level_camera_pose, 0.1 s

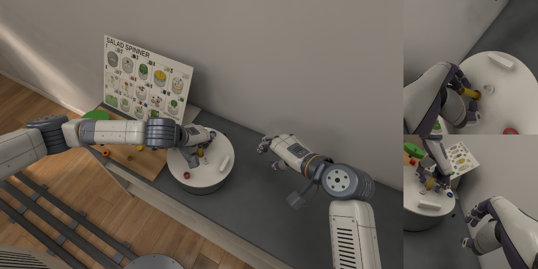R 177 555 289, -18 94 30, -48 -35 81, 27, tips 15 26 124, 24 68 126, 6 68 125, -9 40 66, -21 39 60. L -21 624 346, 0 100 0, -76 0 -65, 18, tips 17 -24 106, 17 -71 107, 6 -43 74, -10 -40 62, -22 -40 56. Base. Camera 753, -2 83 55, 100 2 0
R544639322482594530452465581027t500500500i500500500m500500500r500500500l500500500 L495656337500600500424500435018t500500500i500500500m500500500r500500500l500500500 B500500500

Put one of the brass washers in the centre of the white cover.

R544639322482594530452465581026t500499500 L495647337499600500424499435018i500501500m500499503r500500502l500501501
